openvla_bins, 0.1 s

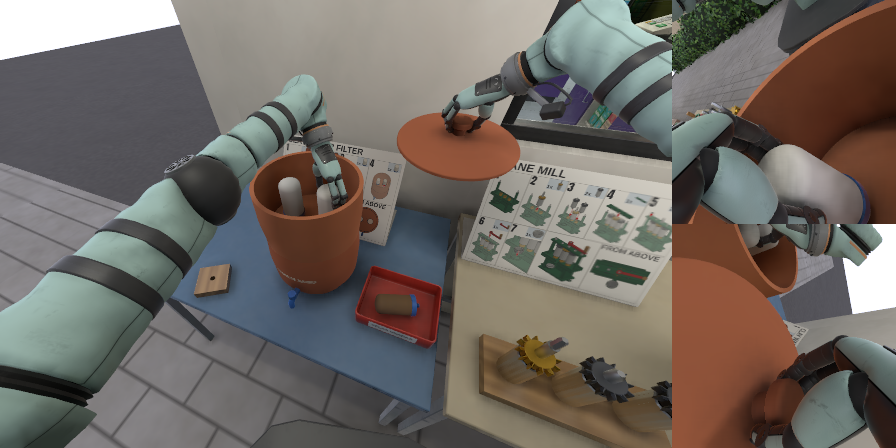R 263 -205 518, 14 32 94, -96 -19 21, 23, tips 13 19 104, 18 55 105, 3 54 105. L -16 -62 555, 2 70 72, -55 -59 59, 44, tips 16 -11 105, 17 -68 105, 3 -67 105. Base. Head 8 38. Camera 655, -2 -69 -72

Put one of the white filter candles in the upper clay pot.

128 128 129 128 128 128 23 128 128 128 128 128 128 128 128 128 128 128 127 128 128 128 92 128 128 128 128 128 128 128 128 128 128 128 128 128 128
